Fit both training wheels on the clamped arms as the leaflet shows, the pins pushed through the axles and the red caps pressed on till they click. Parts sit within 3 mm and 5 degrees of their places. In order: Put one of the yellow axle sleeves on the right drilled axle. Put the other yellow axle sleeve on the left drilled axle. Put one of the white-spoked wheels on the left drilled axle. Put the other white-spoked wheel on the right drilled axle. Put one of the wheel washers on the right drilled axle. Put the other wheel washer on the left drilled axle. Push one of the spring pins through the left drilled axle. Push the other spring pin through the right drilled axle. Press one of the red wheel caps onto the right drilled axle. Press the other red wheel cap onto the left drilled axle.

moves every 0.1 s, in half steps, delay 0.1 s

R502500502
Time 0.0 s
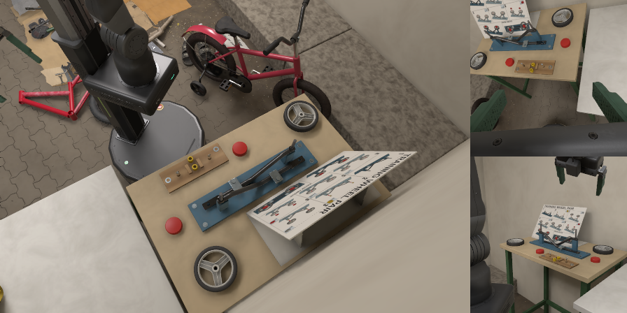C565 R382642363567566465436528429110e408586449

R502502502
R502510502e500510500
R502520500e500524500
R504532500e500534500
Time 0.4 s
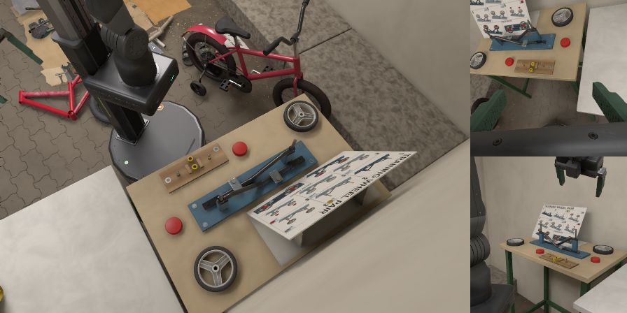C565 R382645363567566465436528429110e408589449

R504540502e500538500
R502548502e500540500
R502550502e498542498
R502546502e500542500
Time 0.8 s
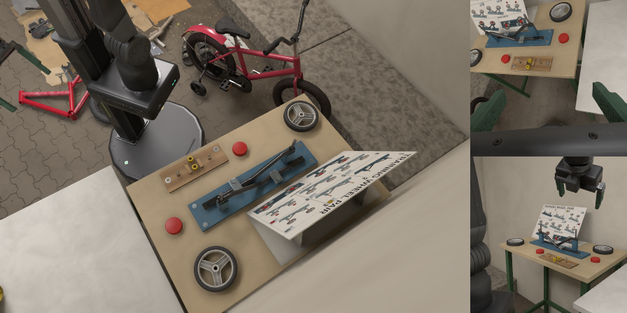C565 R382655363567566465436528429110e408597449

R502540502e500542500
R502538502e500542500
R502540502e500542500
R504540500e500542500
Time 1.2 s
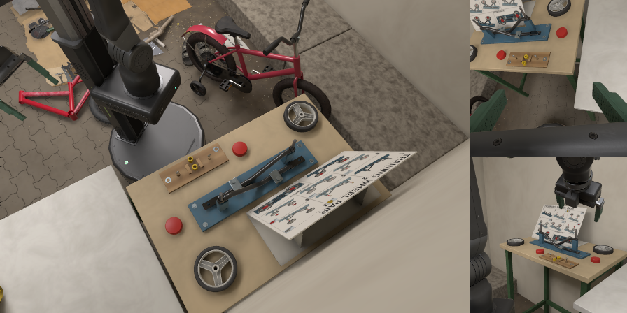C565 R382664363567566465436528429110e408606449

R504540500e500542500
R502542502e500542500
R502542502e500542500
R502540502e500542500
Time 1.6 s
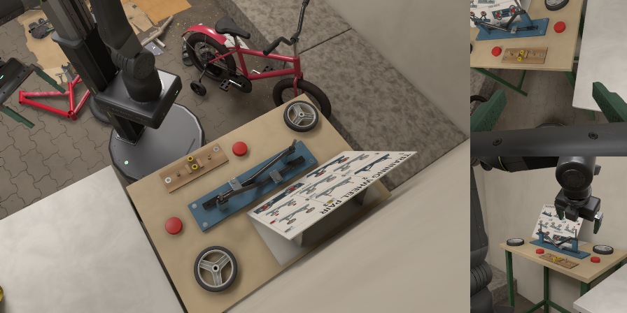C565 R382673363567566465436528429110e408616449

R502538502e500542500
R502542502e500542500
R502542500e500542500
R502540500e500542500
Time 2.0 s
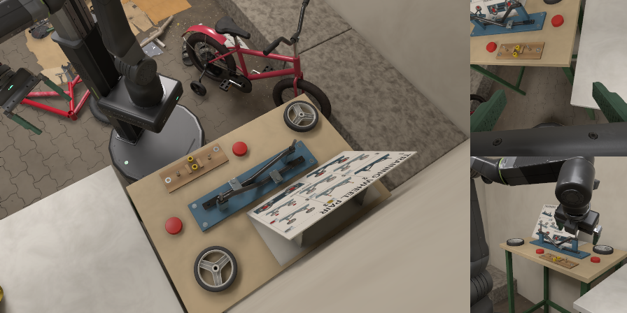C565 R382682363567566465436528429110e408625449

R502540502e500542500
R502540502e500542502
R502538502e500542502
R502534502e502542502
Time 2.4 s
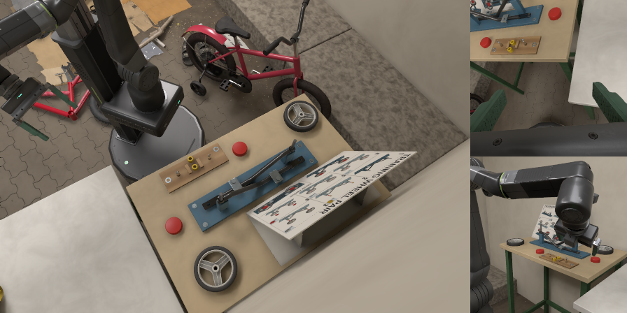C565 R382691363567566465436528429110e408634449

R502526502e502538502
R502514500e502522502
hold
hold
